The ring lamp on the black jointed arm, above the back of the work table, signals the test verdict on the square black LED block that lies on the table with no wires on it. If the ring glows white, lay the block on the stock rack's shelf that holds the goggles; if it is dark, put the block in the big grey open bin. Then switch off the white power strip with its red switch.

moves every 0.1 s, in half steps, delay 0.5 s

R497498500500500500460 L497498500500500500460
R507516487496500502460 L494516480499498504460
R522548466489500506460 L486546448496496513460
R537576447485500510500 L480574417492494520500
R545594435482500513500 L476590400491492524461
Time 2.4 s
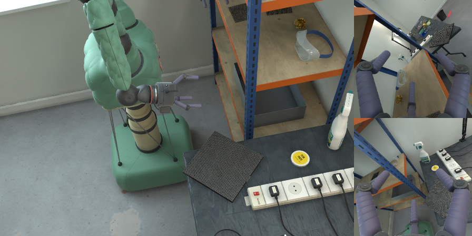C553 R485760466592533519522496402102e412669504 L512769605518515403410542489102e444694668

R546598431481500515460 L475594396489492526500
R546598431479498513460 L473594397489492526500
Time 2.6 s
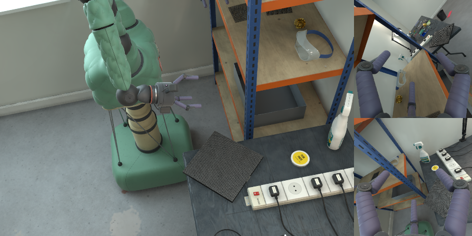C553 R485760466592533519522496403102e412669504 L512770605519515403410541489102e444694668

R545596432478498515460 L472594399489492526500
R545596432479498516463 L473594397489492526500
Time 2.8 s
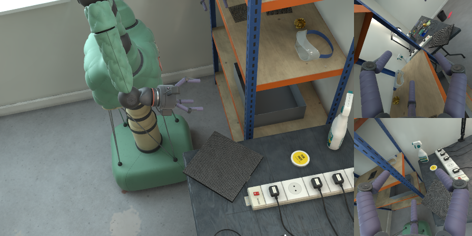C553 R487764463592535518522493403097e413671501 L510774601519514403408538488090e445695667

R545596432479498516500 L473594397489494526500
R545596432481498515500 L473594397489494526500
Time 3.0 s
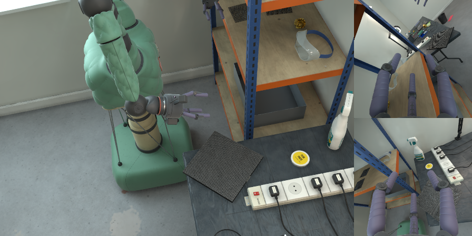C553 R491772458590539517523489403062e416675494 L509781592520513403406531485058e450699665

R545596432481498515500 L473594400489494526500
R545596432481498515500 L473594400489492526500
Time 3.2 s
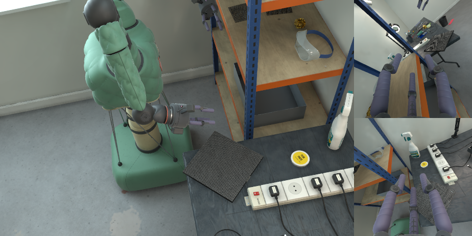C553 R495781452588544516524485404028e419679487 L507789583521511403404523482058e455704662

R545596432482498516500 L473594400489492526500
R545596432482496516500 L475594399489492526500
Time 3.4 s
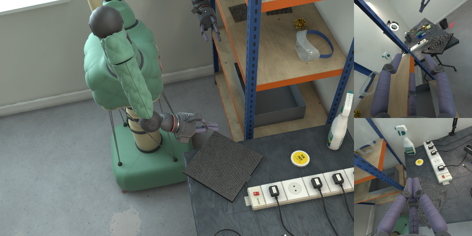C553 R499789446586549514526480406002e422684481 L505797575522510403403515479058e461710658

R546596431482496516500 L475594399489494526500
R546594431482496516500 L476594397489494526500
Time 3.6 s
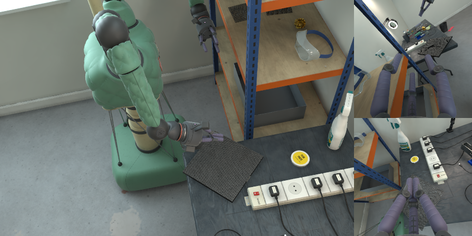C553 R503797441584553512528477407002e426690475 L503805566523509403403507478058e466718653

R545594432482494516500 L475594399489494526500
R545594432483494515500 L475592399488494524500
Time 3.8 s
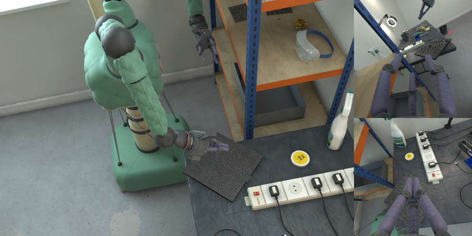C553 R507806435581557510530473408002e430696470 L501813558524507403403500476058e471725647

R535574445486496512500 L475592399488494524500
R520544467 L475592399488494524500
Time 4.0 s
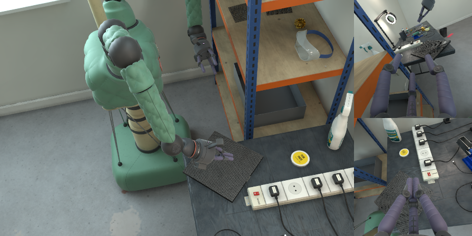C553 R511814429578561509533471410002e433702466 L499821549526506404404492474058e474733639

R508514486 L476592397488494524500
L475592399488494524500
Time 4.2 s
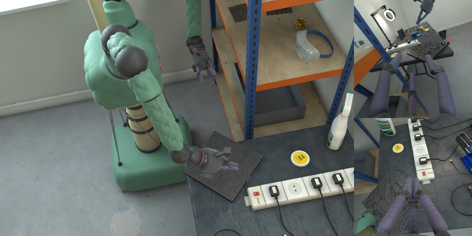C553 R515822423575565507536468412002e437710463 L497830540526506404405483473058e477742631

L475592399486494526500
L476592397486494526500
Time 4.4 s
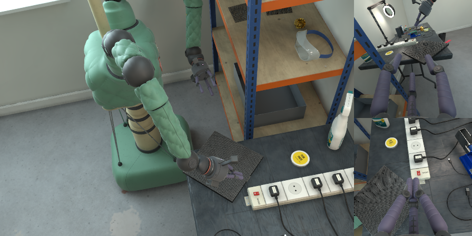C553 R518830418572569506539466415002e441717459 L495838532527504404407476472058e478750622

L481572418489496520500
L487542449
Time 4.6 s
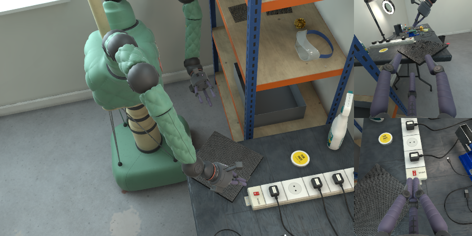C553 R520834415571570504540465415002e444723458 L492848521529503404410466472058e476763609

L495514482
hold
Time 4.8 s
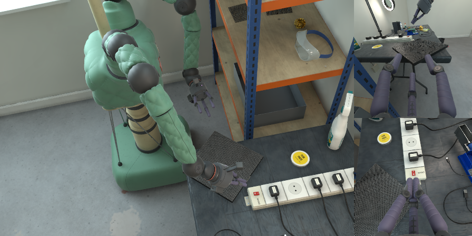C553 R520834415571571504540464415002e444723458 L491854515530502405412461472058e475767604

hold
hold
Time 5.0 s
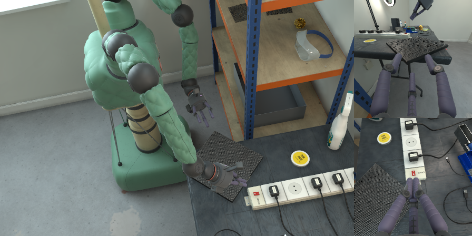C553 R521834415571571504540464415002e444723458 L489862506531501405416453472058e471776595

hold
hold
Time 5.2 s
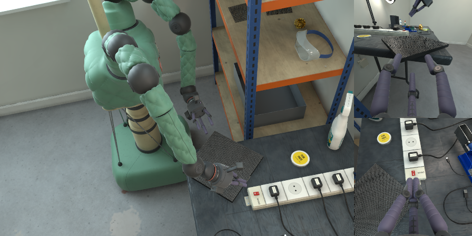C553 R521835415571571504540465415002e444723458 L487865502531500405418450473058e467782589

R496494502 L499494501
R494492503 L499492501
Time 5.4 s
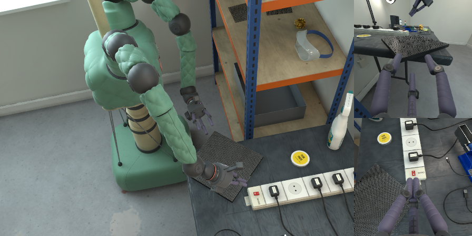C553 R521834415571571504540465415002e444723458 L488865502531500405418450473058e467783589

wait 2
R497494503
hold
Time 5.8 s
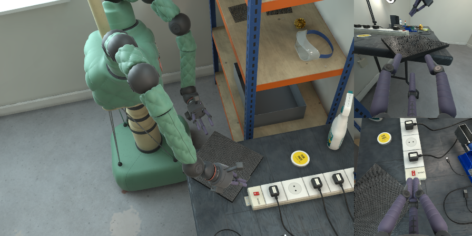C553 R521834415571571504540465415002e444723458 L488865502531500405418450473058e467783589

hold
L508498472500498500494
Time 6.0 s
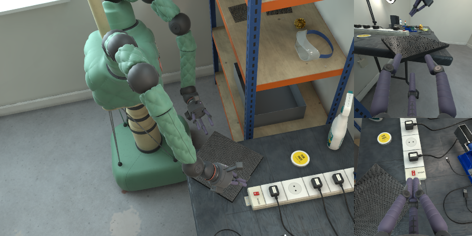C553 R520834415571571504540465415002e444723458 L488865502531500405418450473058e467782589

L517502444
L524502423
L524502423
L521498434
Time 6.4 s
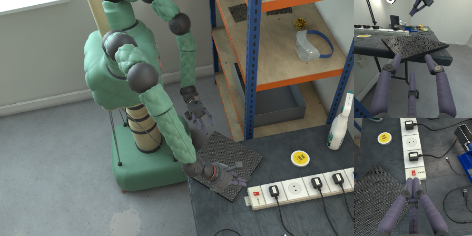C553 R520834415571571504540465415002e444723458 L488865502531500405418450473058e467782589

L517496450
L509496470
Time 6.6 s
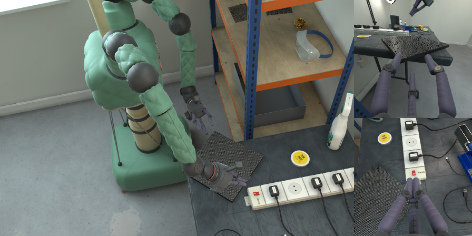C553 R520834415571571504540465415002e444723458 L488865501532500405418450472058e467782588

hold
hold
